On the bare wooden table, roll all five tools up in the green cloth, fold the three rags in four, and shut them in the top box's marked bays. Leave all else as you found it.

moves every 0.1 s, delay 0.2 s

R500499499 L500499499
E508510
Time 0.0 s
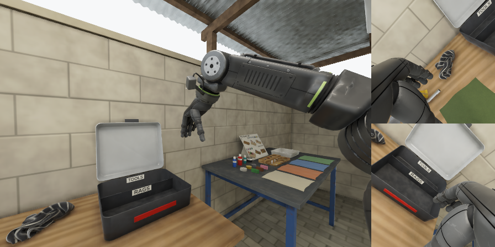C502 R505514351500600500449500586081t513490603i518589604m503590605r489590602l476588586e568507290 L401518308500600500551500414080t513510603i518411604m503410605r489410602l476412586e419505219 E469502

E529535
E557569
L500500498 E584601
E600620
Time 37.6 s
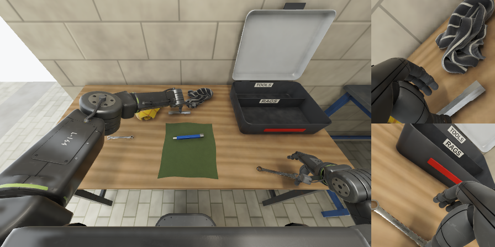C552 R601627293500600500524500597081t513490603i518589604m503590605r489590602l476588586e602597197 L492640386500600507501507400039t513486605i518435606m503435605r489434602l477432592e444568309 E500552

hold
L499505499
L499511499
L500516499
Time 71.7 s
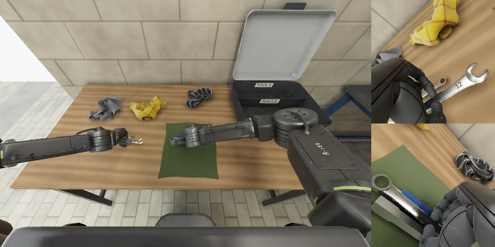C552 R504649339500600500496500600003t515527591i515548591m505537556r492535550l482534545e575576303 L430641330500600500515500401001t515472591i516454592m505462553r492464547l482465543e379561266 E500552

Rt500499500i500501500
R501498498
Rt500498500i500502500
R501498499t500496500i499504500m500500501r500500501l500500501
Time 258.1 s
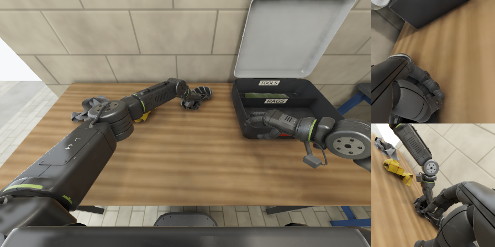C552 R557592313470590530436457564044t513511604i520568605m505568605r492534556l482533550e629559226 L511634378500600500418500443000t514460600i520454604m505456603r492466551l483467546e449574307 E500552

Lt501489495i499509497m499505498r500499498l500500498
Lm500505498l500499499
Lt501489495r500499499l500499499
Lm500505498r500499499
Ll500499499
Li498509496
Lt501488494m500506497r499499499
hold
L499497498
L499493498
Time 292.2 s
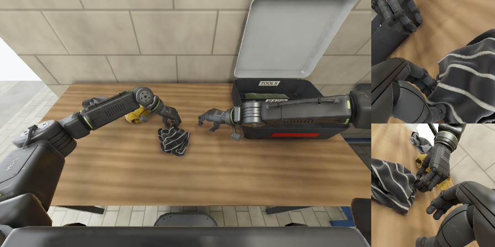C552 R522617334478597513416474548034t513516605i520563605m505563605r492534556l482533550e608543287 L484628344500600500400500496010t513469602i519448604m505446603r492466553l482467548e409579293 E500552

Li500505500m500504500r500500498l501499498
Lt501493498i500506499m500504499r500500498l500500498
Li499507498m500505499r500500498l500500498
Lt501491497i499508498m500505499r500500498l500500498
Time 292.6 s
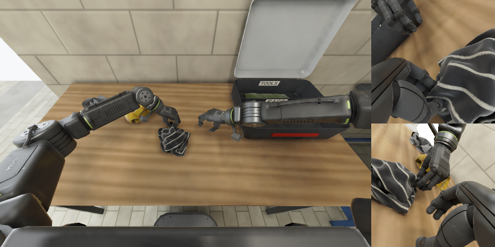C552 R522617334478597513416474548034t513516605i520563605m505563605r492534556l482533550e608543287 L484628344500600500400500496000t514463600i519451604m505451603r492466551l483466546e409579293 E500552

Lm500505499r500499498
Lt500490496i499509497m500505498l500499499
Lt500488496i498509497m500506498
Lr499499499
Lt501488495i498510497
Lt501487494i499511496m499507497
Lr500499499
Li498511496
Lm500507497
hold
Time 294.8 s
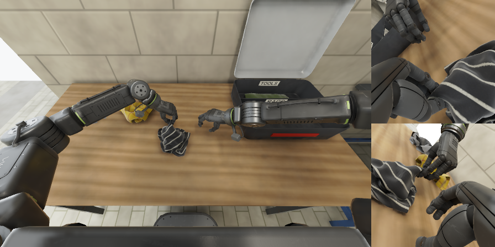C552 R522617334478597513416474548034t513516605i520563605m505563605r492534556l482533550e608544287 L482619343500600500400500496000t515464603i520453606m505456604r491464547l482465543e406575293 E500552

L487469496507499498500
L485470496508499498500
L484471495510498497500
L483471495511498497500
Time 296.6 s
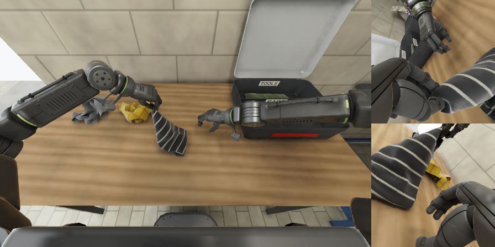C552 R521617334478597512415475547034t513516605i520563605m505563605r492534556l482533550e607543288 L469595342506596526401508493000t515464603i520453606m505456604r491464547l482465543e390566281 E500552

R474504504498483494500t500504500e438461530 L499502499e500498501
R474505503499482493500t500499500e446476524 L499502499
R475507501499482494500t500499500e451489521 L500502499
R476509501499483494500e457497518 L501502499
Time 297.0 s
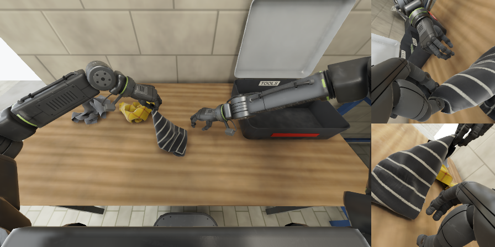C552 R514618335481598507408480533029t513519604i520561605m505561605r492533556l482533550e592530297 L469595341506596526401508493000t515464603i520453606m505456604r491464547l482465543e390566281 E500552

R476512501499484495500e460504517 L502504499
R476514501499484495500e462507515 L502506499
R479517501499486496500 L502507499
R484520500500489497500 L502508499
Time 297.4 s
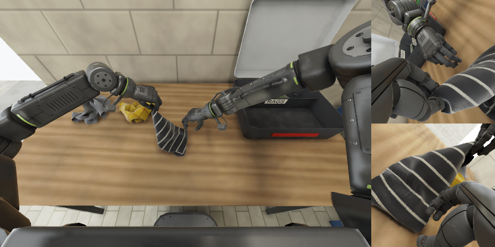C552 R506621336487599502402486515030t513518604i520561605m505561605r492533556l482533550e578527303 L469596341506596526401508493000t515464603i520453606m505456604r491464547l482465543e390566281 E500552

R491523500 L503507498
R496524499 L503506498
R500521499 L503505498
R501517499 L502504499
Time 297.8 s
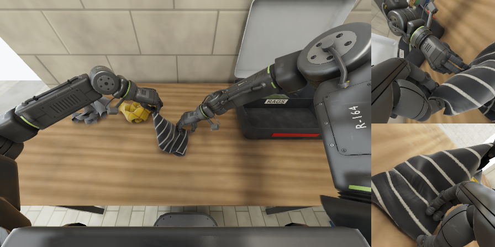C552 R501628336490599500401490503030t513518604i520561605m505561605r492533556l482533550e569532307 L470599341506596526401508493000t515464603i520453606m505456604r491464547l482465543e390567281 E500552

R501511499
hold
hold
hold
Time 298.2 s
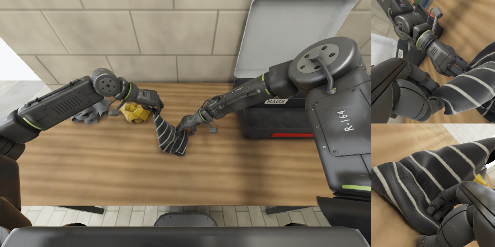C552 R501633336490599500401490503030t513518604i520561605m505561605r492533556l482533550e568537308 L470600341506596526401508493000t515464603i521453606m505456604r491464547l482465543e390567281 E500552

R501500499
hold
Rm501499500
hold
L502498499
Rm500499500
Ri501500500
hold
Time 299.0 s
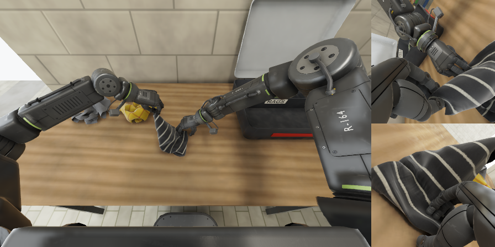C552 R501634336490599501401490503031t513518604i520561605m506561605r492533556l482533550e568538308 L470600341506596526401508493000t515464603i521453606m505456604r491464547l482465543e390567281 E500552

hold
Rt500501500i500499500
Rt501507499i499496499m499497499r500501499
Rt500502500i499497500m499498500r500501500
Rt500504500i499497500m500497500
Rt500510498i499494499m500494499r500500498l500500498
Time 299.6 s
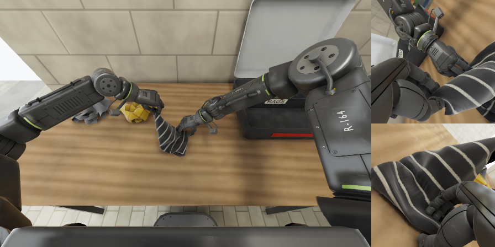C552 R501634336490599501401490503026t513521604i520559605m505561605r492534555l482533550e568538308 L470600341506596526401508493000t515464603i521453606m505456604r491464547l482465543e390567281 E500552

Rt500501500i500499500m500499500r499500500l500500501
Rt500504499i500497499m500497499r500500499l500501500
Rt500496501i501500500m500499500r500500501l500500501
Rt500501500i500499500
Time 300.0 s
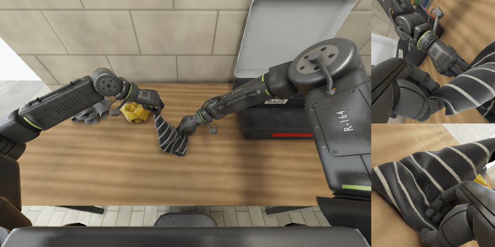C552 R501634336490599501401490503018t513526603i519556605m505558605r492534555l482533550e568538308 L470600341506596526401508493000t515464603i521453606m505456604r491464547l482465543e390567281 E500552

Rt500506499i500497500m500497500r500500499l500500499
Rt500500501i500497501m500497501r500500501l500500501
Rt500502500i500499500m500498500r499500500l501500500
Rt500497501i500499500m500499500r500500501l500500501
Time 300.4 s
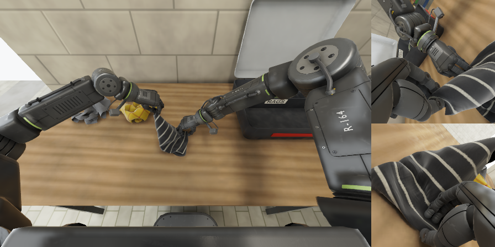C552 R501634336490599501401490503014t513528603i520554605m505555605r492534555l482533549e568538308 L470600341506596526401508493000t515464603i521453606m505456604r491464547l482465543e390567281 E500552

Rm500498500
Ri500501500m500501500
Rt500505498i500498499m500498499r500500499l500500499
Rt500501500i500498500m500498500r499500500l501500500
Rt500504499i500498500m500498500
Rt501509498i499496499m500496499r500500498l500500498
Rt502518493i499492497m500492496l500500498
Ri499492497m499492496
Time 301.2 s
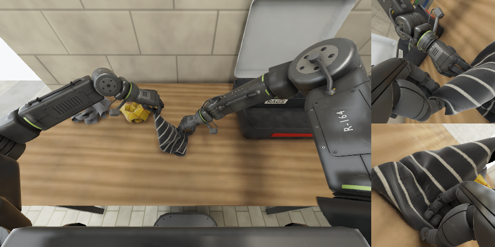C552 R501634336490599501401490503010t513529603i520552605m505553605r491534555l482533550e568538308 L470600341506596526401508493000t515464603i521453606m505456604r491464547l482465543e390567281 E500552

Rt501511495i499494498r500500498l501500498
Rr500500498
Rm500495499r500500498l501500498
Rt501510496i499494498r500500498l500500498
Ri499493498m500495499r500500498
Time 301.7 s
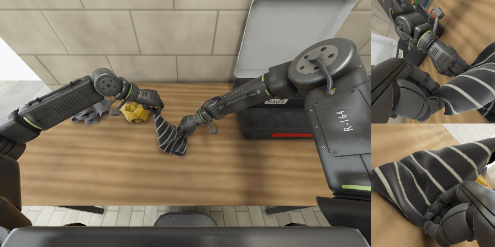C552 R501634336490599501401490503000t514538601i519548604m504548602r492534552l483533547e568538308 L470600341506596526401508493000t515464603i521453606m505456604r491464547l482465543e390567281 E500552

Rm500495498r500500498l500500498
Rt501511495m500494498r500500498l500501498
Ri499492498r500501498
Rt501512495
Rm500494497l500501499
Rt501513494i499492497m500493497r500501499
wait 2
R501494499500500501500r499501499 L500498498
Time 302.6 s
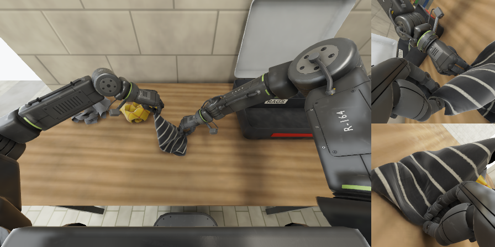C552 R501634336490599501401490503000t514537602i519547605m505547604r492535547l482535543e568538308 L470600341506596526401508493000t515464603i521453606m505456604r491464547l482465543e390567281 E500552

R502487499500501502500 L500497497
R504477499t501514494 L500494496499500499500
R505469498500502503500 L500492494498500498500
R507464498500502504500i499491497 L500490494498500497500
R509463498500502505500 L500489494498500497500
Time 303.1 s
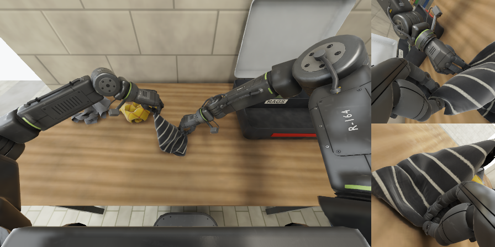C552 R501631336488599501401488504000t514537602i519547605m505546604r491536547l482535543e570535307 L470599341507596526401509493000t515464603i521453606m505456604r491464547l482465543e390567281 E500552

R512463498500502505500m500493497 L500487494498501497500
R513463497500501505500 L500486494498501496500
R515464497500501505500e525484485 L500484494497501496500
R517464497500501505500t500515493m499493496e529488483 L500482494497501495500
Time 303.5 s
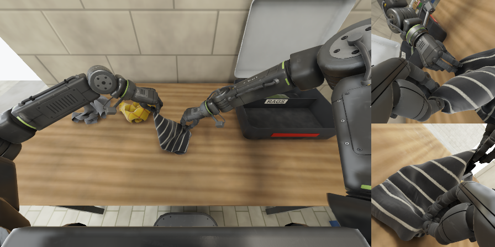C552 R504619336484599501402484506000t515537602i520547605m505546604r491536547l482535543e575528304 L470596339510597524401512493000t515464603i521453606m505456604r491464547l482465543e389567280 E500552

R518464497500501504500e531492482 L500481494497501495500
R518464497500501504500e531493481 L500480494497501495500
R517464496500501504500m500494497e529494481 L500479494497501495500
R516465496500501504500e526494481 L500479493496501495500
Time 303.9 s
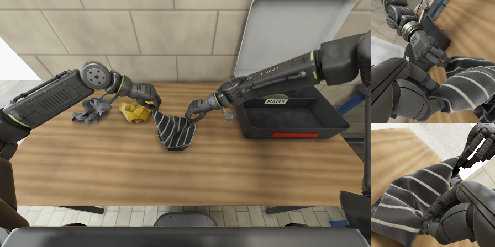C552 R508608335478598502403478507000t515538602i520547605m504545603r491536547l482535543e584523298 L470591338515597521402517494000t515464603i521453606m505456604r491464547l482465543e388565279 E500552

R514464496500500504500e523494482 L500479493496501495500
R512464496500500504500i498490496e521494482 L500478493497501495500
R511463495500500504500e519495483 L500477493497500495500
R510463495500500504500e519496482 L500477493497500495500
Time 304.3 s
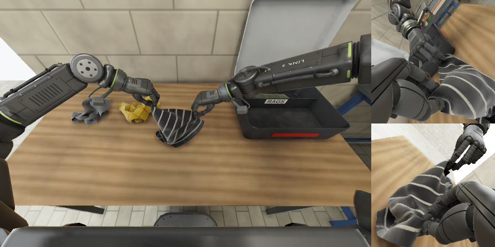C552 R513596335474597502404474508000t515538602i520547605m505545603r491536547l482535543e593520292 L470584336521596517403522494000t515464603i521453606m505456604r491464547l482465543e387564279 E500552

R509463494500500504500e518498483 L500476492496500495500
R509463493500500504500e517498483 L500476492496501496500
R508463493e516499484 L500474492496501496500
R508463493501500503500e515500484 L499473492496501495500
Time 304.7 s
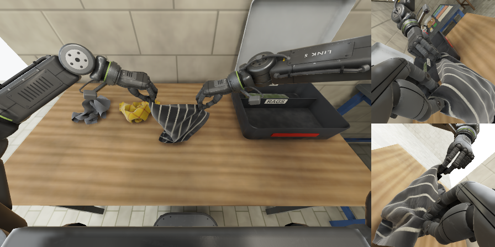C552 R516584334470595502405470508000t515538602i519547605m505545603r491536547l482535543e600519286 L470577334526596514404527494000t515464603i521453606m505456604r491464547l482465543e387562278 E500552

R507463492501500503500e514501485 L499473491496500495500
R507462491500500503500e514502485 L499472491496500495500
R507462491500500503500e512502487 L500471490496500495500
R506463491500500503500 L500471491496501496500
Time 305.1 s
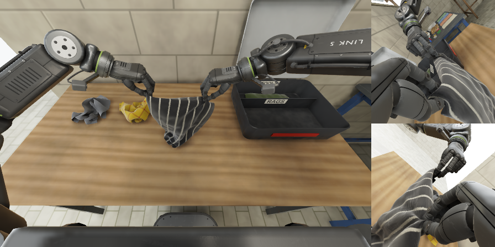C552 R518572332467594503406467508000t515538602i519547605m505545603r491536547l482535543e605518280 L470569331531595509405532493000t515464603i521452606m505456604r491464547l482465543e386560278 E500552

R505469492 L500475492497500496500
R503475493500500502500 L499480494497500497500
R502485495 L499488495
hold
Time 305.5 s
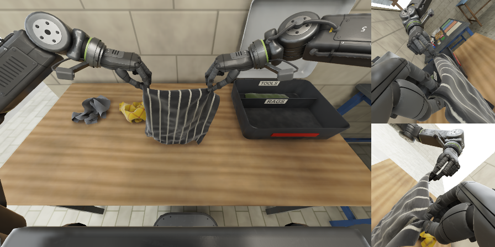C552 R520561329464593503407464508000t514538602i519547605m505545604r491536547l482535543e609518276 L470560329536593505407536492000t515463603i521452606m505456604r491464547l482465543e386558279 E500552

hold
L500499499
hold
hold
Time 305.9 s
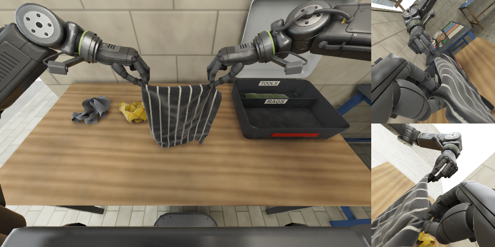C552 R521557328463593503408463508000t514538602i520548605m505545604r491536547l482535543e609517274 L470557328537593503408537491000t515463603i521452606m505456604r491464547l482465543e386557279 E500552

hold
hold
hold
hold
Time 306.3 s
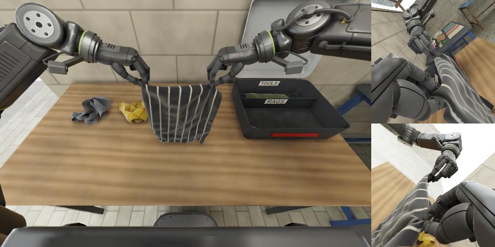C552 R521557328463593503408463508000t514538602i520548605m505545604r491536547l482535543e609517274 L470557328537593503408537491000t515463603i521452606m505456604r491464547l482465543e386557279 E500552

hold
hold
hold
hold
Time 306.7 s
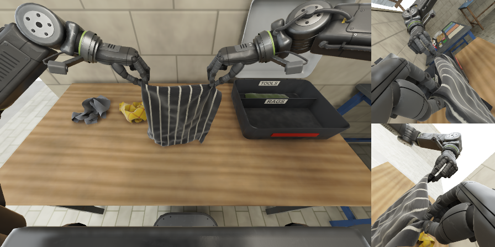C552 R521557328463593503408463508000t514538602i520548605m505545604r491536547l482535543e609517274 L470557328537593503408537491000t515463603i521452606m505456604r491464547l482465543e386557279 E500552

hold
hold
hold
hold
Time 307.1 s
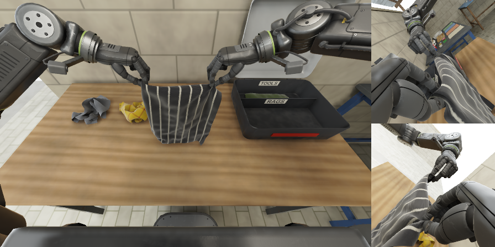C552 R521557328463593503408463508000t514538602i520548605m505545604r491536547l482535543e609517274 L470557328537593503408537491000t515463603i521452606m505456604r491464547l482465543e386557279 E500552

hold
hold
hold
hold
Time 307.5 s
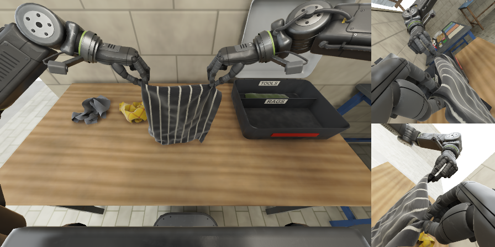C552 R521557328463593503408463508000t514538602i520548605m505545604r491536547l482535543e609517274 L470557328537593503408537491000t515463603i521452606m505456604r491464547l482465543e386557279 E500552

hold
hold
hold
hold
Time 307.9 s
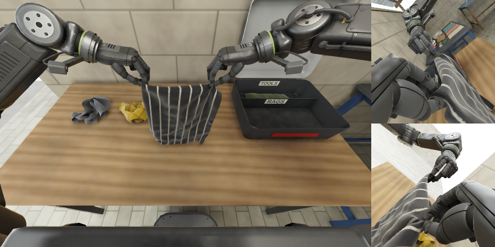C552 R521557328463593503408463508000t514538602i520548605m505545604r491536547l482535543e609517274 L470557328537593503408537491000t515463603i521452606m505456604r491464547l482465543e386557279 E500552

hold
hold
hold
hold
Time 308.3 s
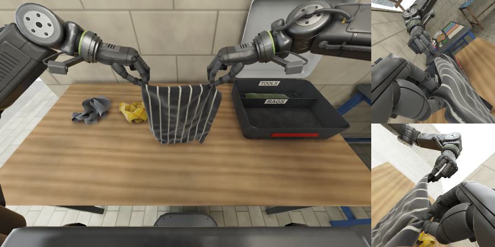C552 R521557328463593503408463508000t514538602i520548605m505545604r491536547l482535543e609517274 L470557328537593503408537491000t515463603i521452606m505456604r491464547l482465543e386557279 E500552

hold
hold
hold
R502499504 L502499504
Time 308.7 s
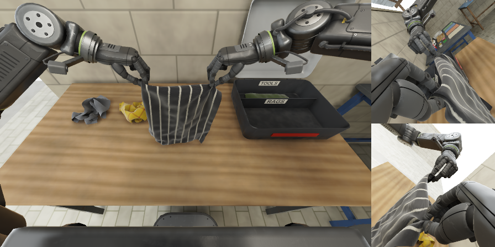C552 R521557328463593503408463508000t514538602i520548605m505545604r491536547l482535543e609517274 L470557328537593503408537491000t515463603i521452606m505456604r491464547l482465543e386557279 E500552

R504498509 L504497509
R506496517501501500500 L507496517501499500500
R508495523501502500500 L510495523
R508495526 L511495527501498500500
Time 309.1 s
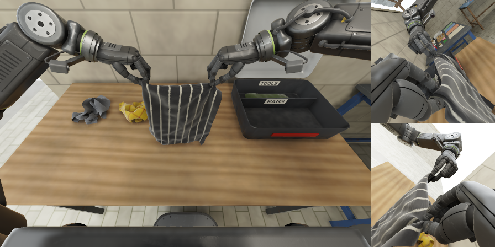C552 R521557329463593503408463508000t514538602i520548605m505545604r491536547l482535543e609517275 L471557329537593503408537491000t515463603i521452606m505456604r491464547l482465543e387557280 E500552

R508495527500502500500 L511496528
R507496528500502500500 L509496529501498500500
R506496529500503500500 L507497529500498500500e518494518
R504497529 L505498530500497500500
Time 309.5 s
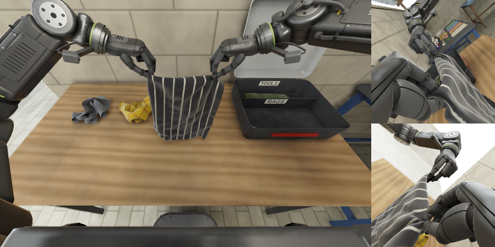C552 R523555337463593504408463509000t514538602i519547605m505545604r491536547l482535543e607518278 L474555337537593504408537490000t515463603i521452606m505456604r491464547l482465543e392557286 E500552

R502498530501503500500 L503498531
R501499532 L502499533501498500500
R500500535501502500500 L501499535501498500500
R500500537501502500500 L501500537501497500500
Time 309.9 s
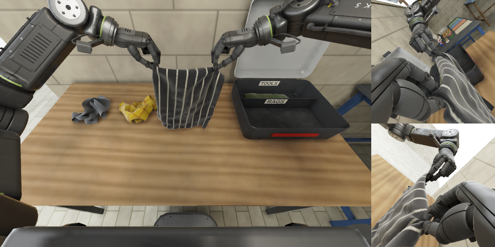C552 R525555347463593505408463512000t514538602i519547605m505545604r491536547l482535543e603518283 L476555347537593505408537487000t515463603i521452606m505456604r491464547l482465543e398555291 E500552

R500501538500502500500 L500501537
R500502534500502500500 L500502534e523490515
R500502529500502500500 L500502529501498500500e519487513
R500504520501502500500 L500504520e513490508
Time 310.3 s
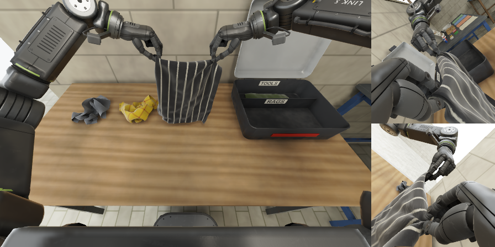C552 R525555359463593505408463514000t514538602i519547605m505545604r491536547l482535543e596520290 L476555359537593506409538486000t515463603i521452606m505456604r491464547l482465543e405554297 E500552

R500507512 L500507512
R500517505 L500517504
R500525501 L500525501
R500529497 L500529497
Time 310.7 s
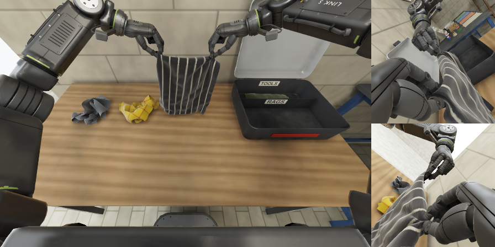C552 R525557367463593506409463515000t514538602i519547605m505545604r491536547l482535543e590523295 L476556367537593507409538484000t515463603i521452606m505456604r491464547l482465543e410551300 E500552

R500527493501500499500 L500527494501500501500
R500525487 L500524488501500502500
R500522482502499498500 L500522482502501502500
R500520476503499498500 L500520476502501502500
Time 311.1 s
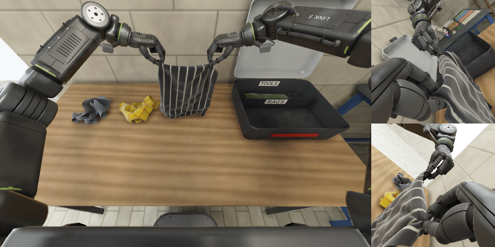C552 R525565367463593507408463515000t514538602i519547605m505545604r491536547l482535543e592527295 L476565367537593507409538484000t515463603i521452606m505456604r491464547l482465543e409556299 E500552

R500519473503499497500 L500520472503501503500
R499518470503499497500 L500519470503502503500
R499519468503498496500 L500519468503502504500
R500519468503498496500 L500519468503502504500
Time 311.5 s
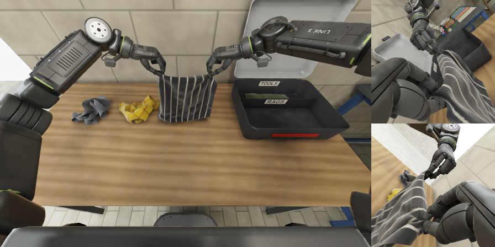C552 R525572361465593509408464514000t514538602i519547605m505545604r491536547l482535543e597528292 L476572361535593509408536486000t515463603i521452606m505456604r491464547l482465543e403560295 E500552

R500519469503498496500 L500519469503501504500
R500519471503499497500 L500519471503501503500
R500519473503499497500 L500520473502501503500
R499519474502499496500e506497492 L500520474502502503500
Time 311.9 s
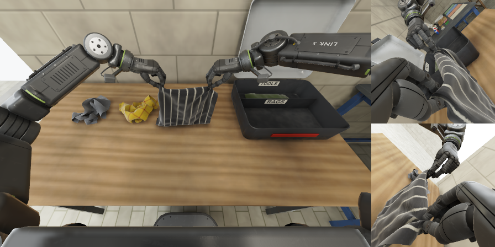C552 R525579352469594512406468511000t514538602i519547605m505545604r491536547l482535543e602527288 L476578352531594512406532488000t515463603i521452606m505456604r491464547l482465543e397563289 E500552

R499520474502499496500e505497493 L500520474502502504500
R500520474502499496500e506500493 L500520475502501504500
R500520474502499496500e507504494 L500520475502501504500
R500520475503499496500 L501520475502501504500
